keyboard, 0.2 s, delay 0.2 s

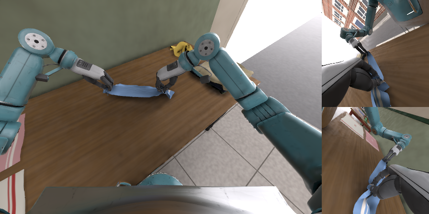R 16 342 337, -9 99 11, -100 -9 0, 0, tips 18 49 121, 22 63 125, 4 43 123. L -243 341 341, 9 99 12, -100 9 4, 0, tips 16 -49 122, 21 -61 124, 4 -55 125. Base. Head 0 55. Camera 1278, 0 82 57, 100 0 0

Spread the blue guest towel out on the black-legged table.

R> f12 s15 k3 l1 L> f12 s15 k3 j1
